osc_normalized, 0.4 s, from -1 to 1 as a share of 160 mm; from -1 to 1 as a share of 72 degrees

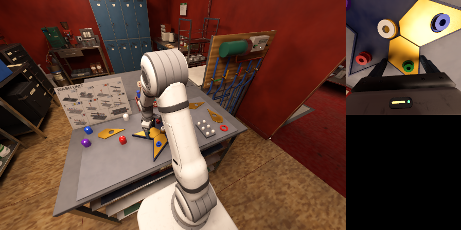R 512 27 922, 0 0 -100, -78 63 0, 94. Base. Camera -2 114 1529, 66 -32 -68, -44 -90 0

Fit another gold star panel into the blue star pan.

[0.152, 0.314, 0.192, 0.000, -0.001, 0.030, -0.78, 0.000, 0.000, 0.000]
